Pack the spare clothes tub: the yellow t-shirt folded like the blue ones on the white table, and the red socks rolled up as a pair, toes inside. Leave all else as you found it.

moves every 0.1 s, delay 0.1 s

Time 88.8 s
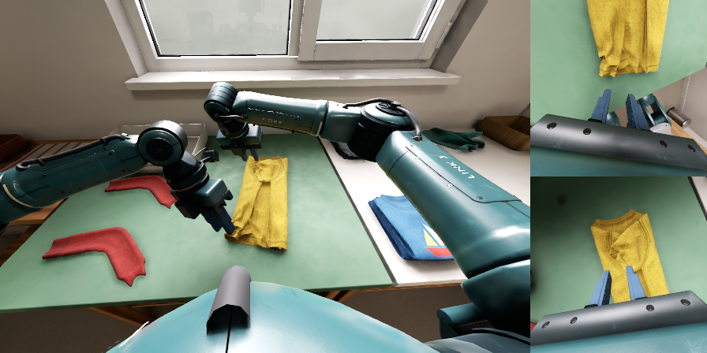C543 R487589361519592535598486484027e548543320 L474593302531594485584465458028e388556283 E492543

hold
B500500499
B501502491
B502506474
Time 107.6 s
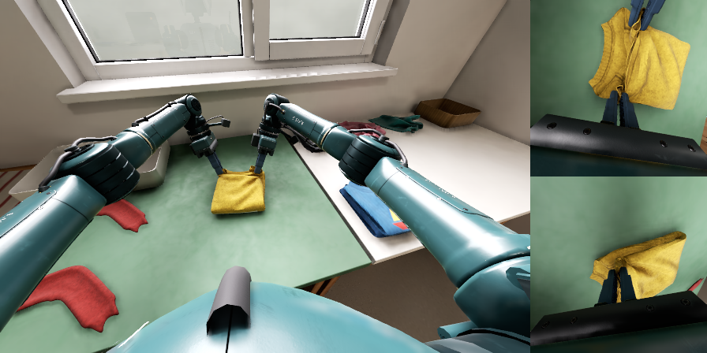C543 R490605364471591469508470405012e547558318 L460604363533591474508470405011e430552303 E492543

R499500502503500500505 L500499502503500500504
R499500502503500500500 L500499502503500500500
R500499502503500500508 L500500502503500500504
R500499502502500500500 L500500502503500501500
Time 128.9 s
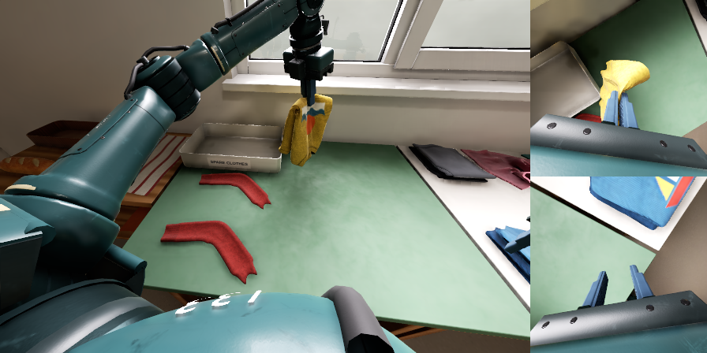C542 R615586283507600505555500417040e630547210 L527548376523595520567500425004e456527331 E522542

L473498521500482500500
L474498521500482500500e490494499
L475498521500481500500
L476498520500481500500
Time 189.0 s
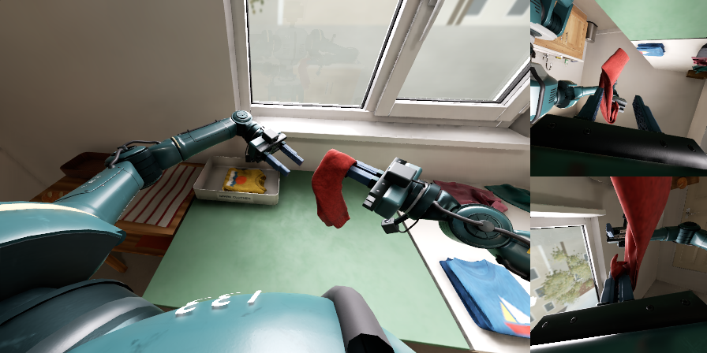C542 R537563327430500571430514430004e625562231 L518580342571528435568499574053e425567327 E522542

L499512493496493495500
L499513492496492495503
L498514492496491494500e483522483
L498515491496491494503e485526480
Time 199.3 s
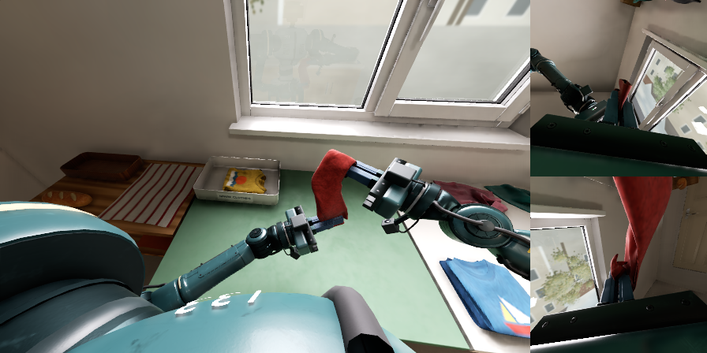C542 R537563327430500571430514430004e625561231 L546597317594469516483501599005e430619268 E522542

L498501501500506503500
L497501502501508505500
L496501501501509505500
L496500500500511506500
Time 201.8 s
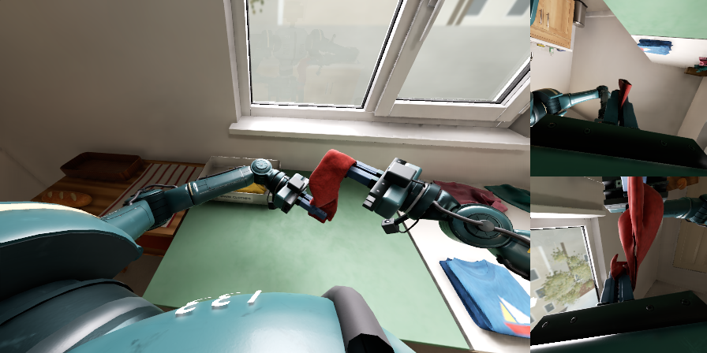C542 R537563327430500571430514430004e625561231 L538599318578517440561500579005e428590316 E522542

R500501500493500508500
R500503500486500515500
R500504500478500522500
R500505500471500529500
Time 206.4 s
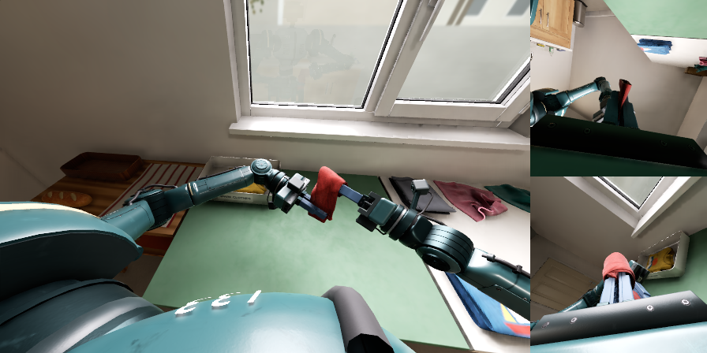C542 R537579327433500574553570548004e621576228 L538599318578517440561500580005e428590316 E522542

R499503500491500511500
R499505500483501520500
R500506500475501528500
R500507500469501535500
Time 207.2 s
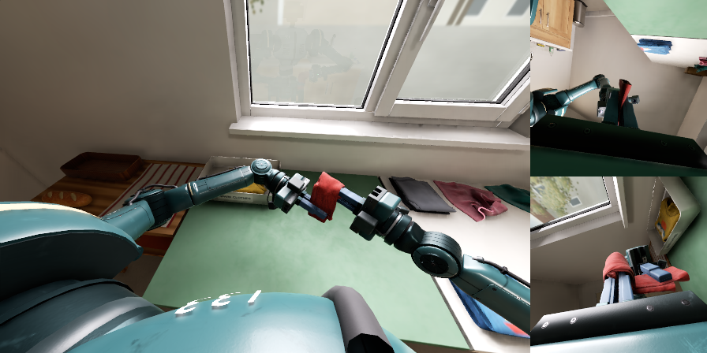C542 R537584327434500575480596482004e619581226 L538599318578517440561500580005e428590316 E522542

R500506500476501529500
R500505500484501520500e499502499
R500503500491501512500e501499500
R501501500496500505500
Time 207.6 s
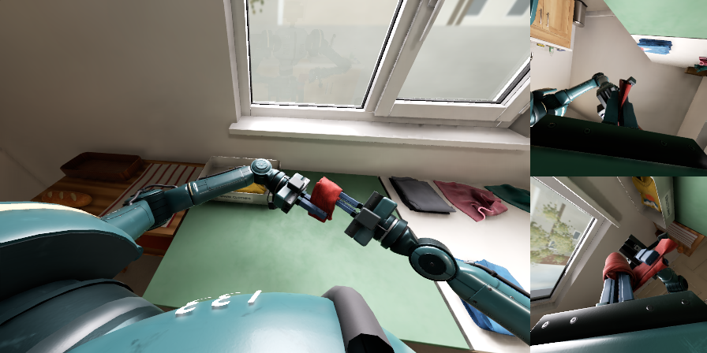C542 R537586327435500576448573456004e618582225 L538599318578517440561500580005e428590316 E522542

hold
R500500500
R500500500500500500500
hold
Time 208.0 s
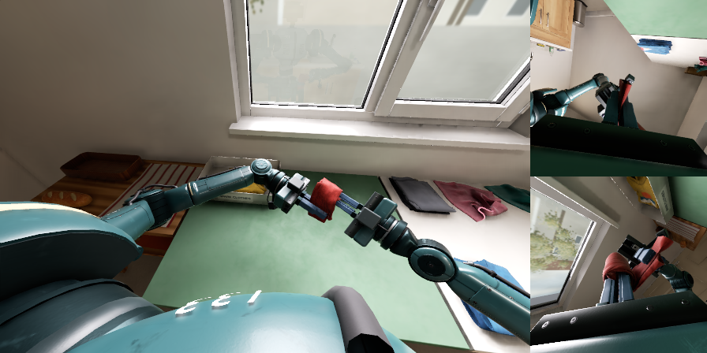C542 R537587327436500576445569454004e619582226 L538599318578517440561500580005e428590316 E522542

hold
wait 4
L500500500500500500510
L500500500500500500504
L500500500500500500507
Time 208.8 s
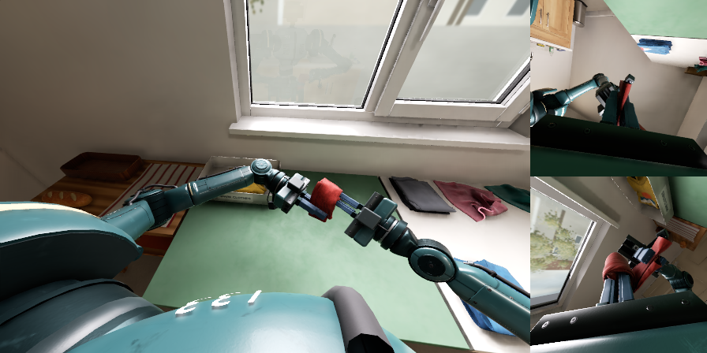C542 R537586327436500577445569454004e619582226 L538599318578517440561500580007e428590316 E522542

hold
hold
hold
L500500500500500500506
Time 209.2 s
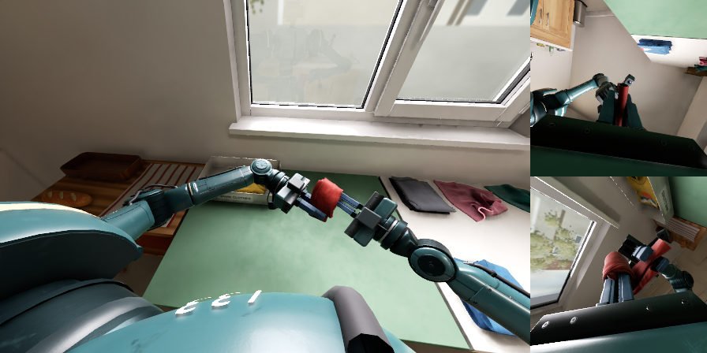C542 R537586327436500577445569454004e619582226 L538599318578517440561500580014e428590316 E522542

hold
L500500500500500500506
hold
L499500501500500500504
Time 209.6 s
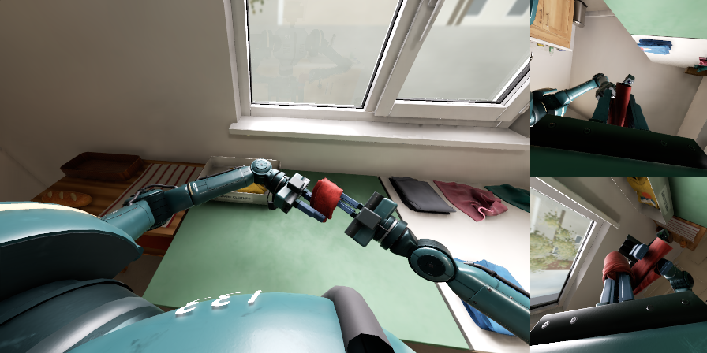C542 R537586327436500576445569454004e619582226 L538599318578517440561500580026e428590316 E522542

L497501503
L494503506500500500503
L492503508
L491501510500500500503
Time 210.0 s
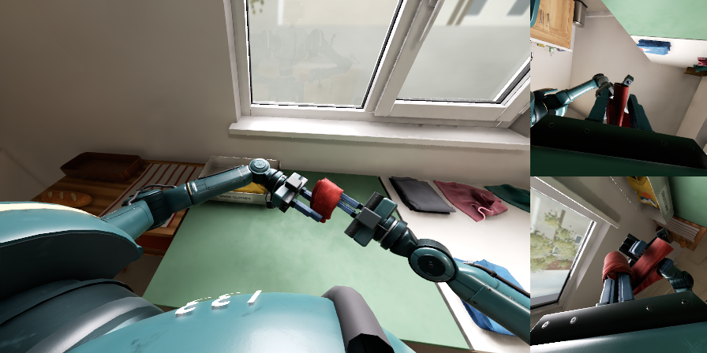C542 R537586327436500577445569454004e619582226 L536600320578517440561500580033e427590316 E522542

L489501511
L487501513
L484501515
L483500517500500500504
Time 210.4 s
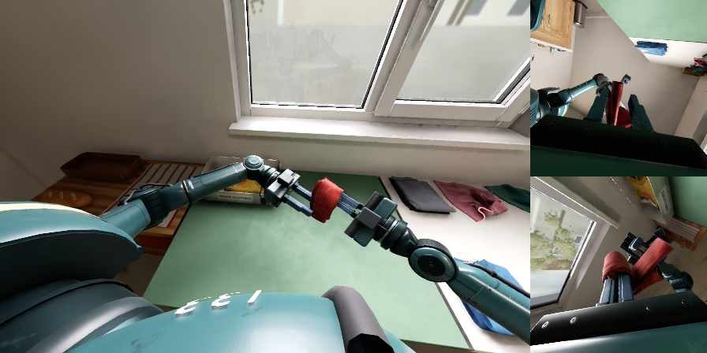C542 R537586327436500577445569454004e619582226 L531600325578517440561500580036e425589316 E522542

L481500519
L480500521
L485500515
L494500506
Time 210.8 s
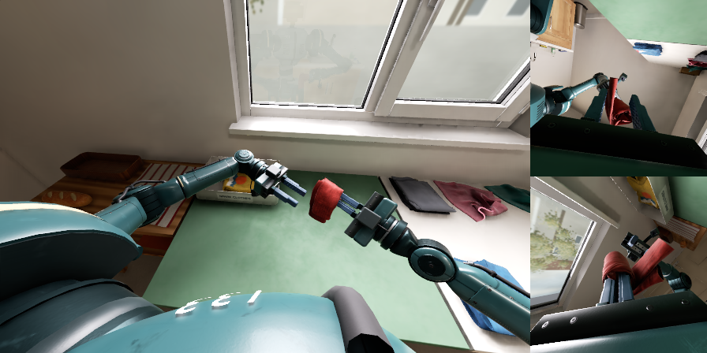C542 R537586327436500577445569454004e619582226 L522600334579517440560500580040e423587316 E522542

hold
hold
hold
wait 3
R500500500499500501500 L500500500502501503503
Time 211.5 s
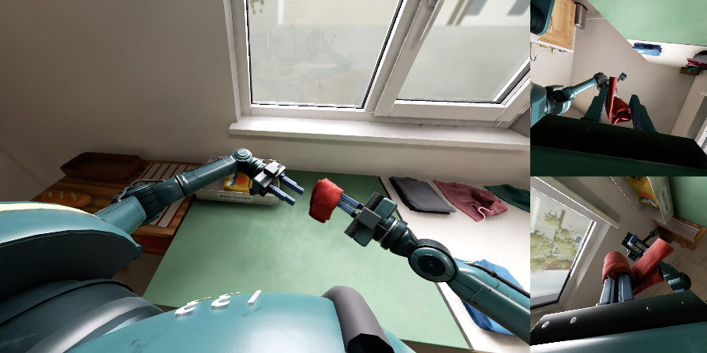C542 R537587327436500577445569454004e619582226 L522600334578517440561500580040e423586316 E522542

R500500500497500503500 L500499501505501505505
R500500500496500504500 L501498501506501506500e498487508
R499500500496500505500e499502500 L501498501507501507504
R500500500496500505500 L501498502507501508500
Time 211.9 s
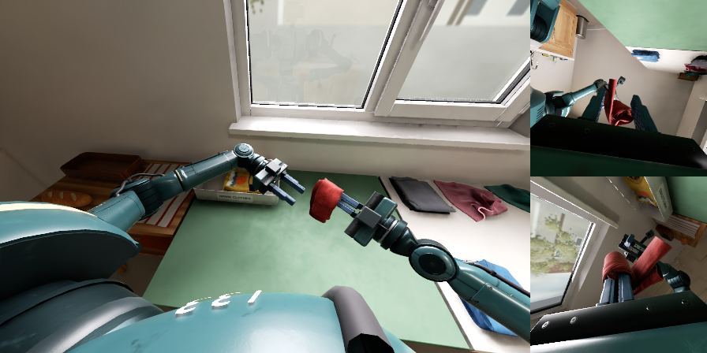C542 R537586327436500577442565451004e619581226 L522600335576527441562499579049e423583318 E522542

R500500500496500505500 L501498501508502509505
R500499500496500505500 L502497501509502510500
R500500500495500506500 L502497501509502510505
R500500500495500506500 L501497501510502510500
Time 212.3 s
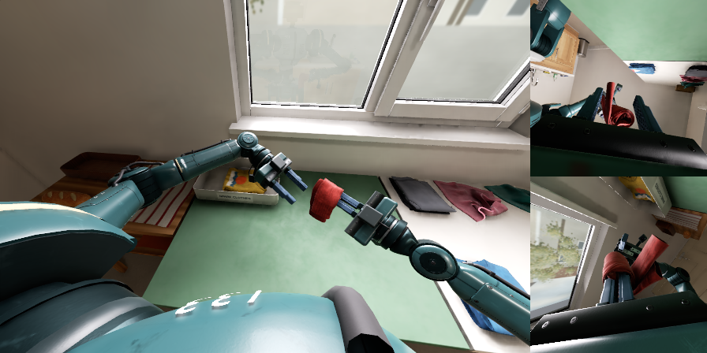C542 R537586327436500576438557447004e618583225 L523598335570544444564498577058e423578322 E522542

R500500500494500507500 L501497501510502511505
R500501500494500507500 L502497501511502512500
R500501500494500507500 L503497501511502512505
R500500500494500507500 L502497501511502512500
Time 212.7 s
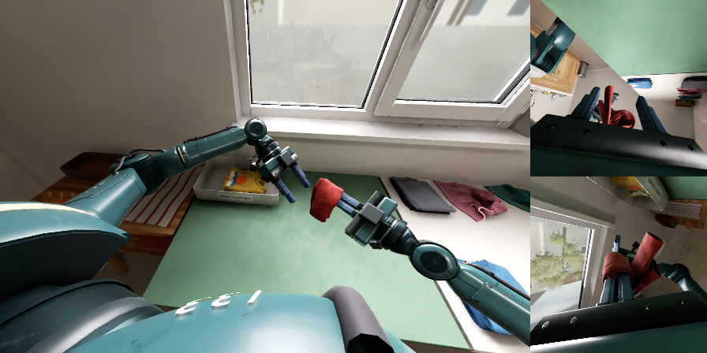C542 R537587327435500576432546443004e618583225 L524597336559564450567497575068e425571325 E522542

R501499500494500507500 L501497502511502512506
R501500500494500507500 L502497502512502512500
R500500500494500507500 L502497501512502512505
R500500500494500507500 L502497501511502512500
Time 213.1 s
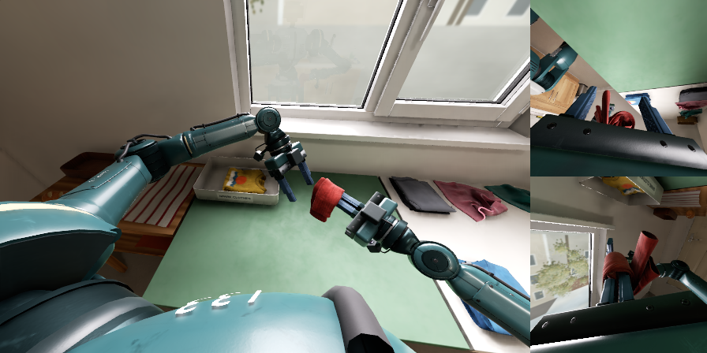C542 R537587327435500576428534439004e618584225 L524596336544581462569496572079e430564329 E522542

R500500500494500507500 L502497501511502512505
R500500500495500507500 L502497501511502512500
R500500500495500507500 L502497501510502512505
R500500500494500507500 L502497501510502511500
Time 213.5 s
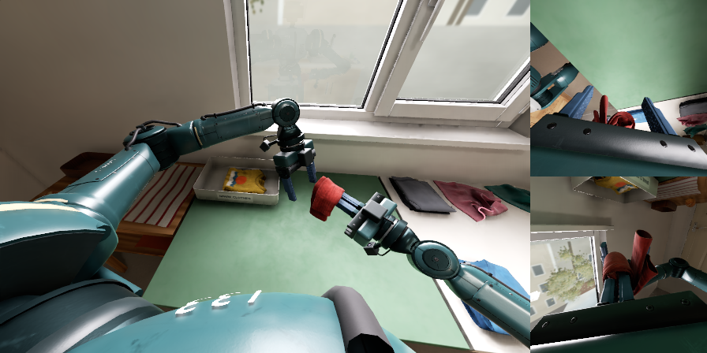C542 R537587327435500576425519436004e617585224 L525595337525594477572498569090e439556332 E522542

R500500500495500506500 L501497501510502510504
R500500500496500505500 L501498501509502510500
R500500500495500505500 L502498501508502509503e517485502
R500499500496500505500 L502498501507501508500
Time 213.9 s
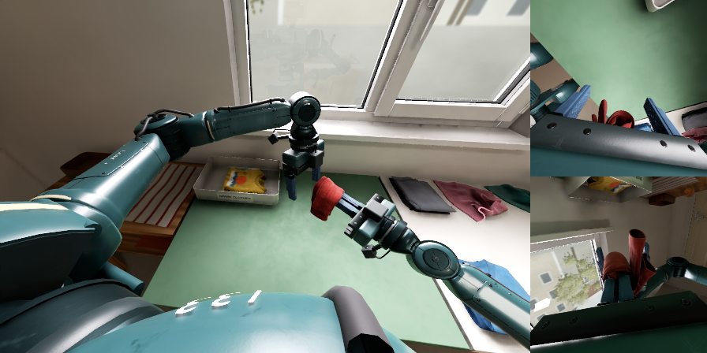C542 R537586327435500576424510436004e617585224 L526594337512599488574499567097e444552333 E522542

R500500500496500505500 L501498501507501507500
R500500500497500504500 L500498500506501507500
R500501500497500503500 L501498500505501506500
R500501500 L501499501503501503500
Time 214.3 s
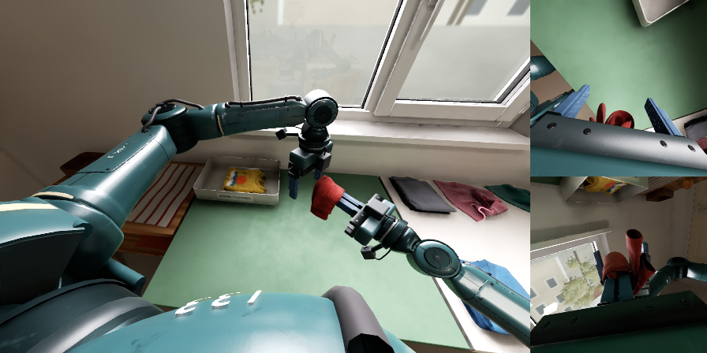C542 R537586327435500576424501435004e617584225 L526593338500600499575501566097e451546333 E522542

L500500501501500501503
L499500500500500500500
hold
hold
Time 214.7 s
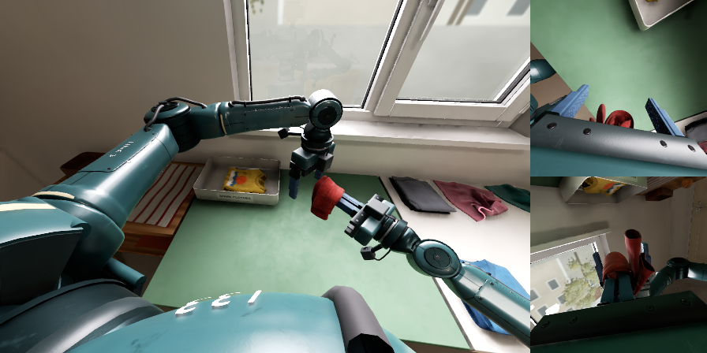C542 R537586327435500576424500435004e618584225 L526592338500600500575500566100e452546333 E522542

hold
L505501495
L510501490500500500497
L513501488
L511501489500500500496
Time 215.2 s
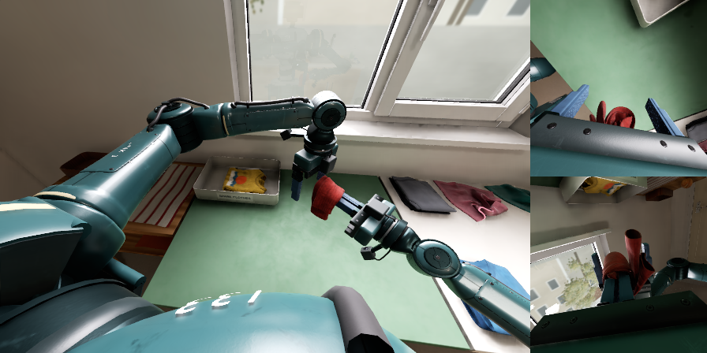C542 R537586327435500576424500435004e618584225 L529593335500600500575500566097e455546333 E522542

L510501490
L509500491500500500497
L508500492
L506500494500500500497
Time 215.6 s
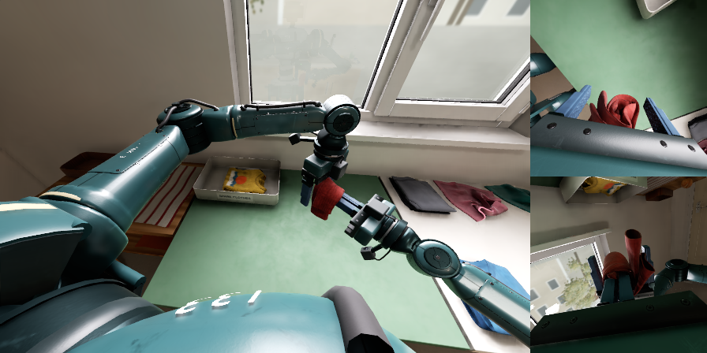C542 R537586327435500576424500435004e618584225 L533593331499600500575500566093e459546332 E522542

L504500496
L503500498
hold
hold
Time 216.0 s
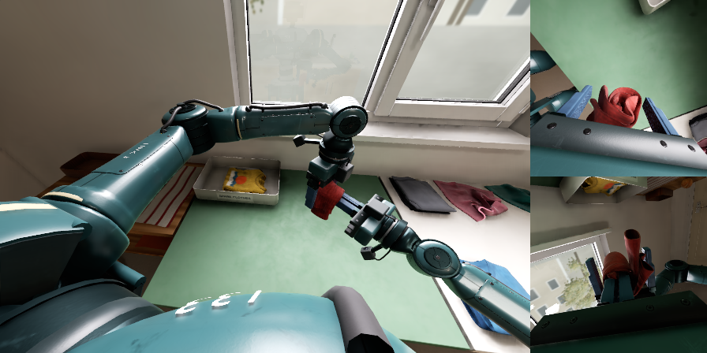C542 R537586327435500576424500435004e618584225 L535593329499600500575500566090e460546332 E522542

L500500500500500499497
L500500500500500499496
hold
L500500500500500500497
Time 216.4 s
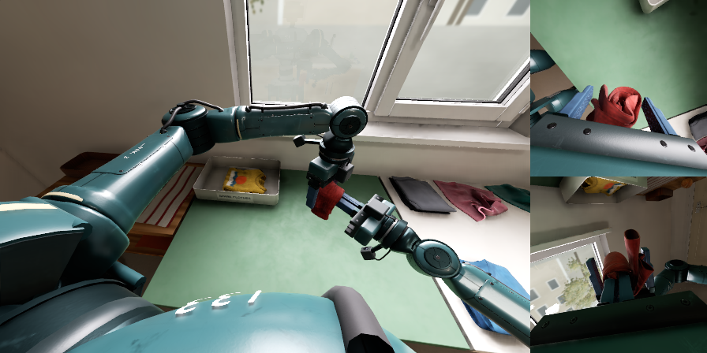C542 R537586327435500576424500435004e618584225 L535593329500600500575500566086e460546332 E522542

hold
L500500500500500500497
hold
L500500500500500500497
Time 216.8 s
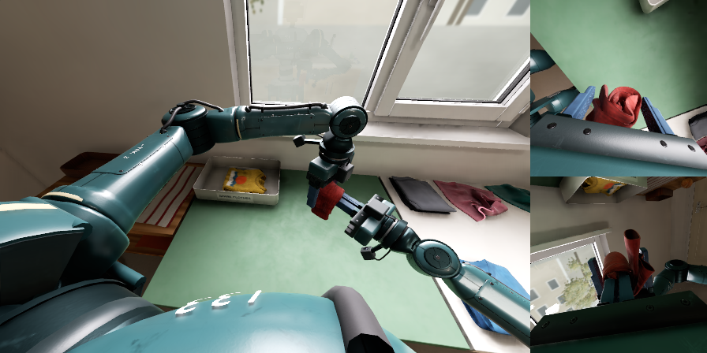C542 R537586327435500576424500435004e618584225 L535593329500600500575500566080e460546332 E522542

hold
L500500500500500500497
hold
hold
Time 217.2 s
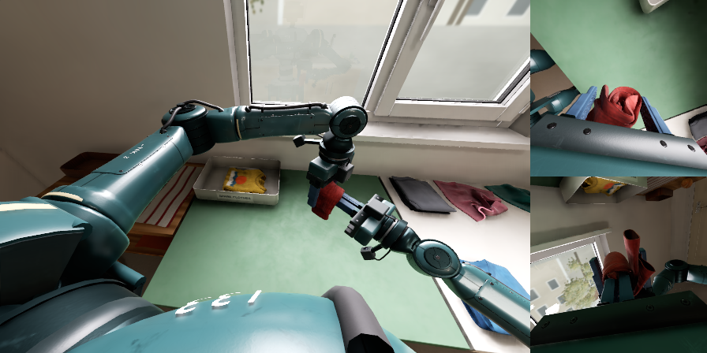C542 R537586327435500576424500435004e618584225 L535593329500600500575500566074e460546332 E522542

L500500500500500500497
hold
L500500500500500500497
hold
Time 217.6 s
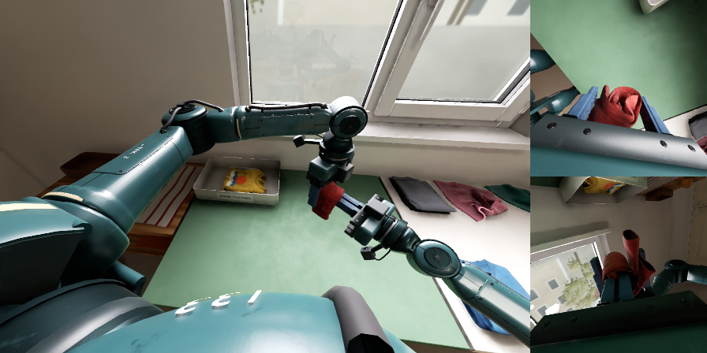C542 R537586327435500576424500435004e618584225 L535593329500600500575500566071e460546332 E522542

L500500500500500500497
hold
L500500500500500500497
hold
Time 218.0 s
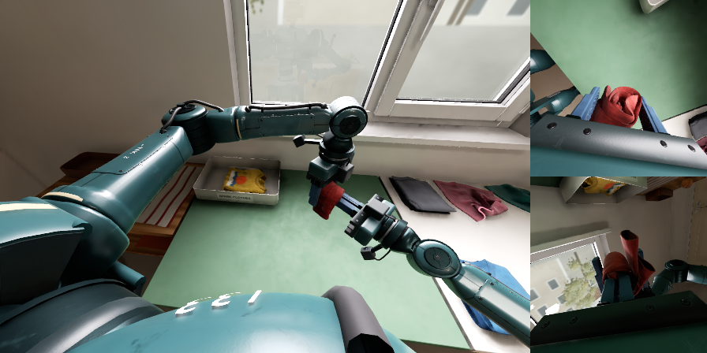C542 R537586327435500576424500435004e618584225 L535593329500600500575500566065e460546332 E522542

L500500500500500500497
hold
L500500500500500500497
hold
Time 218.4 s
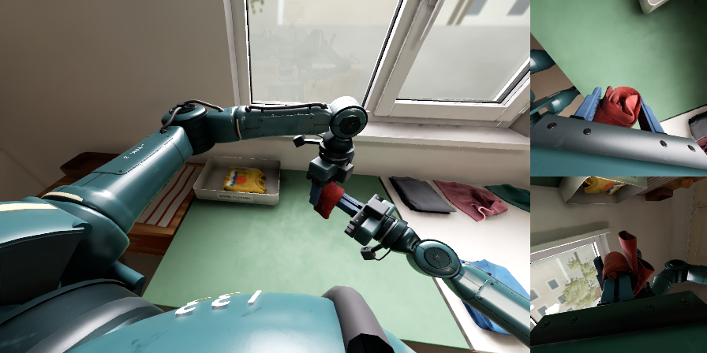C542 R537586327435500576424500435004e618584225 L535593329500600500575500566059e460546332 E522542

L500500500500500500497
hold
L500500500500500500497
hold
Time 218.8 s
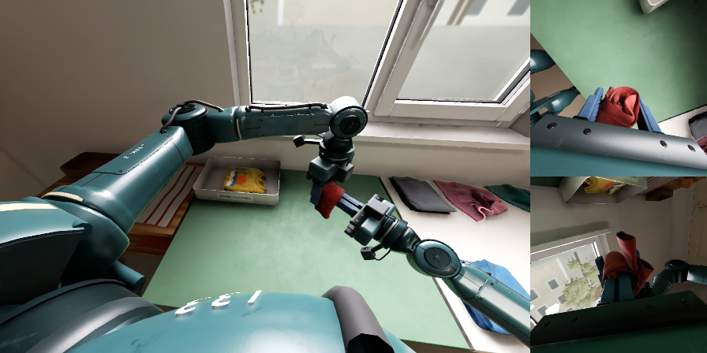C542 R537586327435500576424500435004e618584225 L535593329500600500575500566053e460546332 E522542

L500500500500500500497
hold
L500500500500500500497
hold
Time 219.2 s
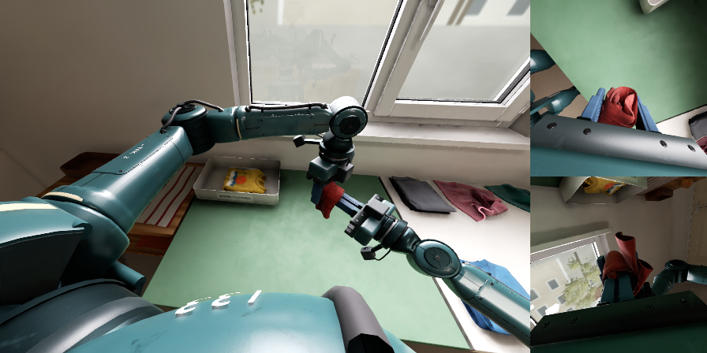C542 R537586327435500576424500435004e618584225 L535593329500600500575500566047e460546332 E522542

L500500500500500500497
hold
L500500500500500500497
hold
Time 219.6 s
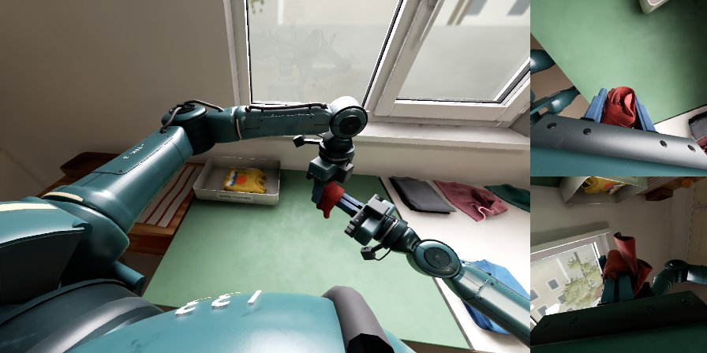C542 R537586327435500576424500435004e618584225 L535593329500600500575500566041e460546332 E522542

L500500500500500500497
hold
L500500500500500500497
hold
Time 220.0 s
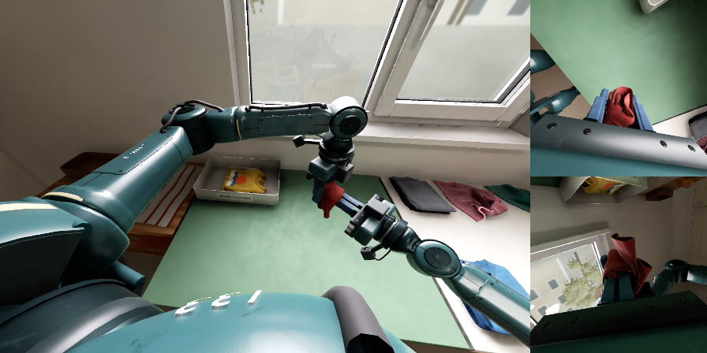C542 R537586327435500576424500435004e618584225 L535593329500600500575500566036e460546332 E522542

L500500500500500500497
hold
hold
hold
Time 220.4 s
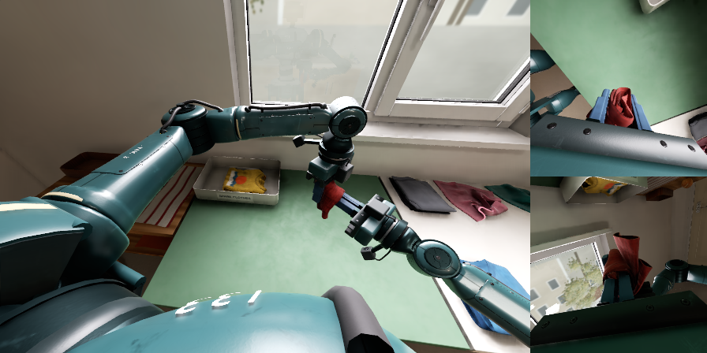C542 R537586327435500576424500435004e618584225 L535593329500600500575500566032e460546332 E522542

hold
L500500500500500500497
hold
L501500500500500500497
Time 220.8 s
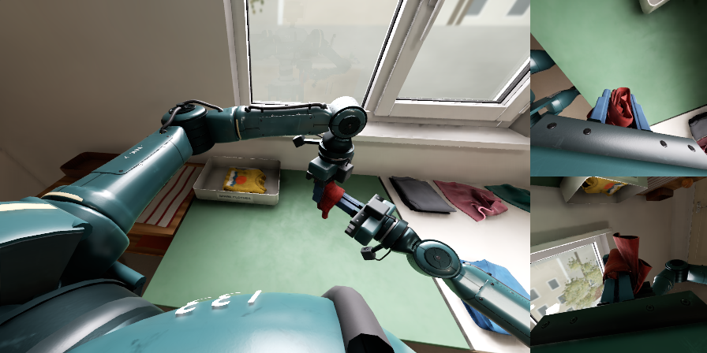C542 R537586327435500576424500435004e618584225 L535593329500600500575500566030e460546332 E522542

hold
L501500500500500500497
hold
L501500500500500500497
hold
L501500500500500500497
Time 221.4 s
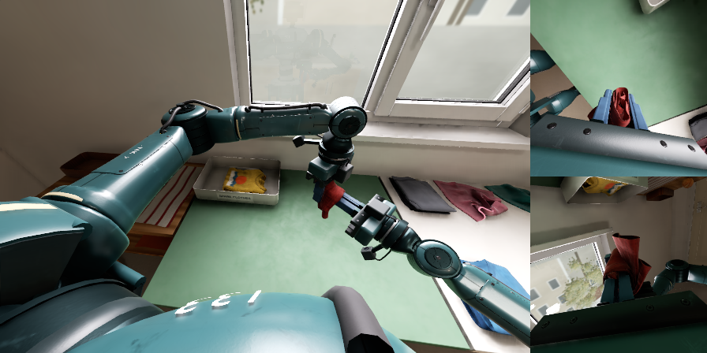C542 R538586327436500577423500436004e618584225 L535593329500600500575500566024e460546332 E522542

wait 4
R500500500500500500500
hold
hold
L501500499500500500497
R500500500
hold
L500500500
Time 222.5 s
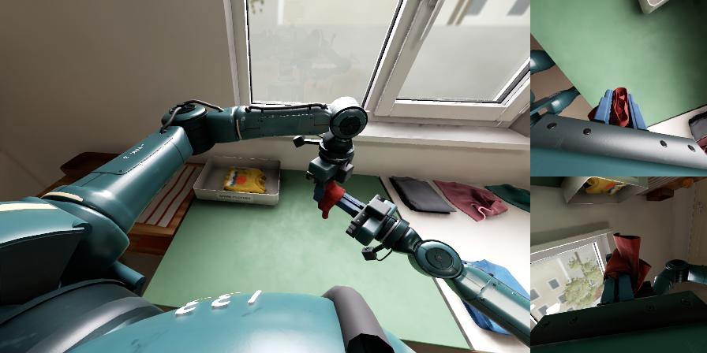C542 R538586327436500577423500436004e618584224 L535593329500600500575500566023e460546332 E522542

hold
R499500501500500500510
R500500500500500500505
hold
R498500500 L501500499500500500497
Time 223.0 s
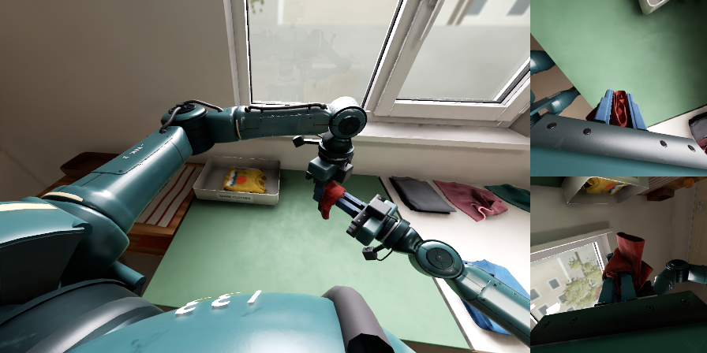C542 R538586327436500577423500436007e618584224 L535593329500600500575500566021e460546332 E522542

hold
R498500500 L501500500500500500497
R498500499
R499499498500499501500 L501499499500500500497
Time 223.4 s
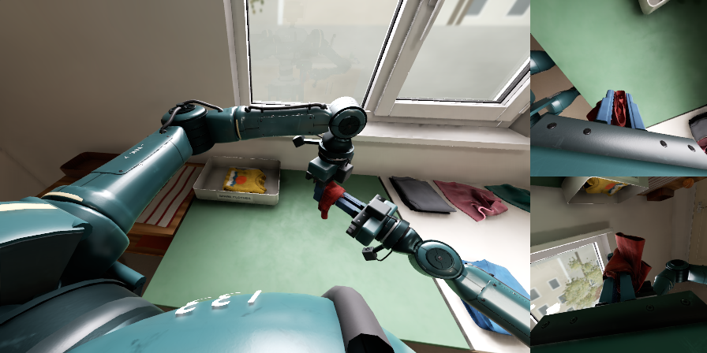C542 R538586327436500577423500436007e618584224 L535593329500600500575500566019e460546332 E522542

R500499498
R501500498500500500500 L501500500500500500497
R501500497
R502500497 L501500500500500500497
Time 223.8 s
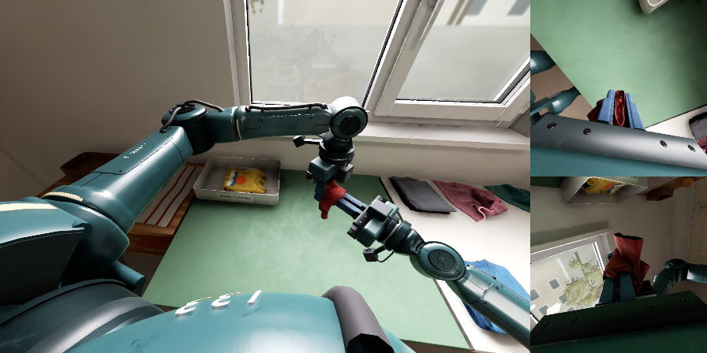C542 R539586326436500577423500436007e617585223 L535593329500600500576500565016e460546332 E522542

R502500497 L500500500
hold
hold
R500500499
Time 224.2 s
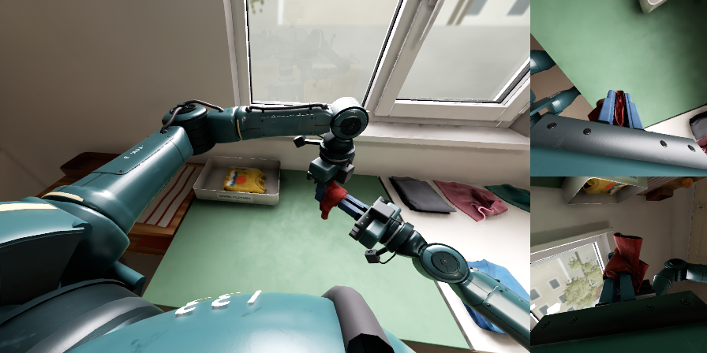C542 R539586325436500577423500436007e617585221 L535593329500600500576500565015e460546332 E522542

hold
hold
hold
hold
hold
hold
hold
L499500502500500500497
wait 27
L499500501500499500495
hold
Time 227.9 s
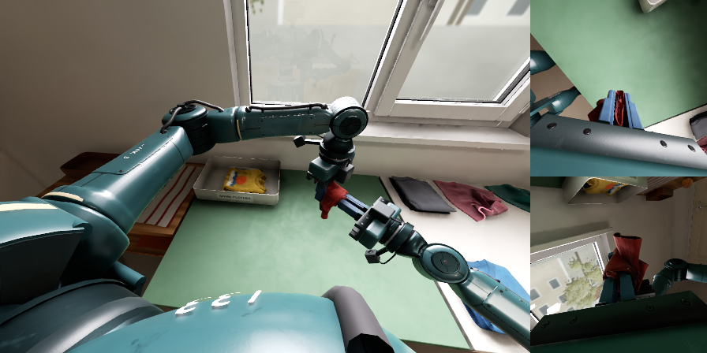C542 R539586325436500577423500436007e617585221 L535593329500600500576500565014e460546332 E522542

R500500499503500497500
R500500499506500493500
R501500499508500490500 L499500501500500501496
R501500500509500489500
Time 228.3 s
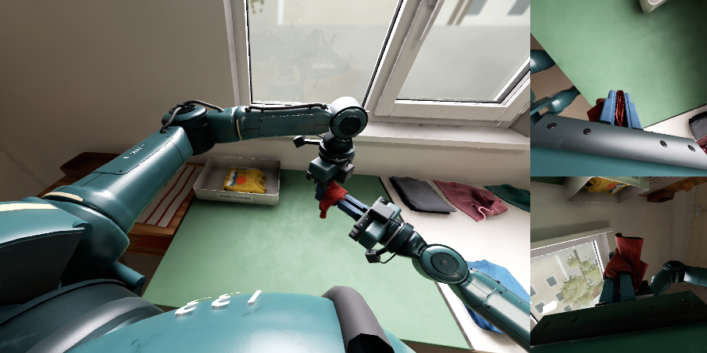C542 R539586325436500577424509436007e617585221 L535593329500600500576500566011e460546332 E522542

R501500500509500489500 L500500500500500500500
R501500499509500490500 L500500500
R502500499508500490500
R502500498507500491500
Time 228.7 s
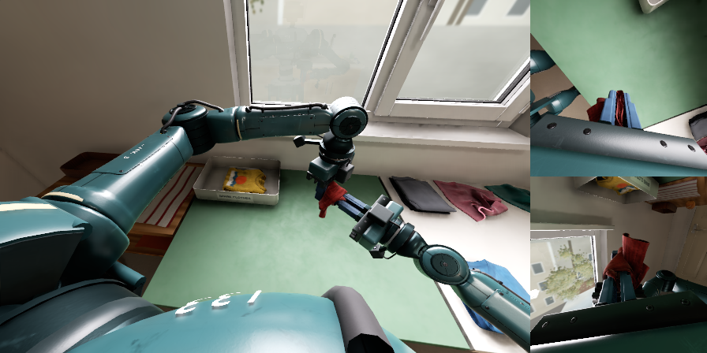C542 R539586325435500576426527438007e616587220 L535593329500600500576500566011e460546332 E522542

R502500498506500493500
R502501497504500496500
R503501497
R502500498500500499500
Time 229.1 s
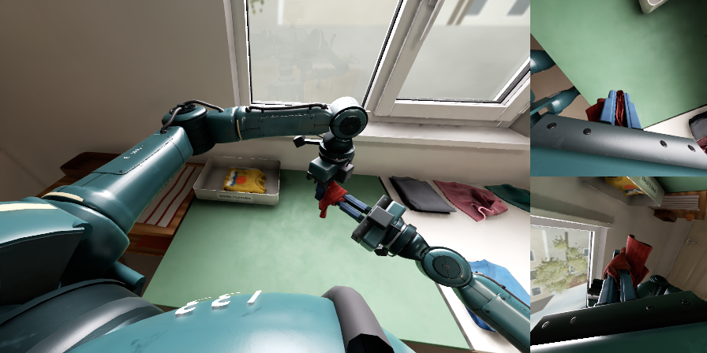C542 R540586324435500576430540441008e615589218 L535593329500600500576500566011e460546332 E522542

hold
hold
hold
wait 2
R501500499
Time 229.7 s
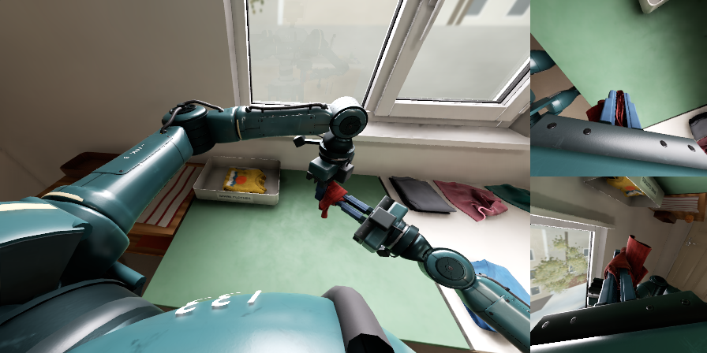C542 R540586323435500576430540441008e616588218 L535593329500600500576500566011e460546332 E522542

R502500497
R503500496
R503500496
R503500496
